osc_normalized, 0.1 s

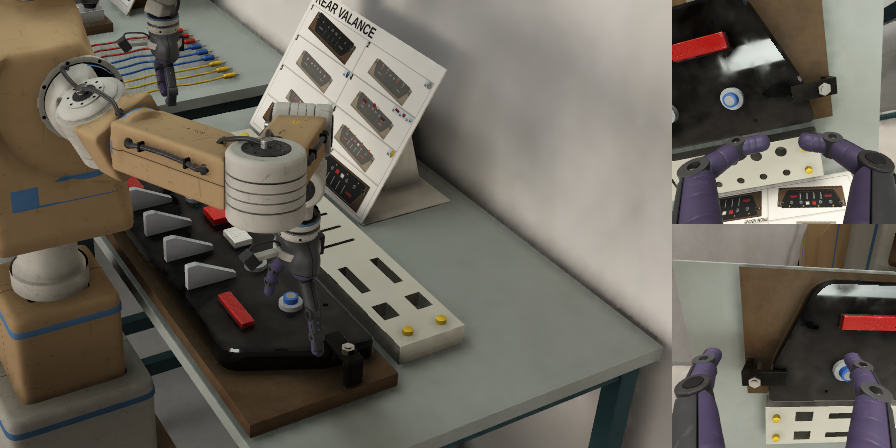R 248 -396 111, -1 5 -100, 0 100 5, 126, tips 0 -75 146, 0 73 147. L 338 296 142, 0 0 -100, 17 98 1, 26, tips 0 22 130, 0 -21 130. Base. Camera -344 -1484 1031, 44 73 -52, 87 -50 4

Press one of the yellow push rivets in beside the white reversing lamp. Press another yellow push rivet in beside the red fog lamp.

[-0.001, 0.006, 0.003, 0.000, 0.000, 0.000, -1.00, 0.000, 0.000, 0.000, 0.000, 0.000, 0.000, -0.001, 0.007, -0.002, 0.000, 0.000, 0.000, 0.59, 0.000, 0.000, 0.000, 0.000, 0.000, 0.000, 0.013, -0.085, 0.000]
